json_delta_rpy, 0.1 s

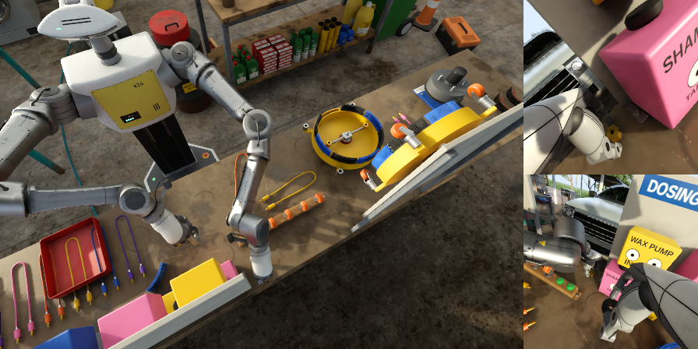R 649 -12 173, -3 31 -95, 100 8 0, 15, tips 16 29 123, 18 72 124, 7 48 68, -11 47 60. L 850 125 16, 0 0 -100, -97 26 0, 22, tips 14 -24 134, 17 -77 135, 7 -47 80, -11 -43 72. Base. Camera 944 83 1024, -39 22 -90, 49 87 0

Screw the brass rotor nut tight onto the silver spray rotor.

{"right": {"grip": 0.00}, "left": {"position": {"x": 0.2, "y": -0.2, "z": -0.5}, "rotation": {"roll": 0.0, "pitch": 0.1, "yaw": -0.3}, "grip": 0.15}}
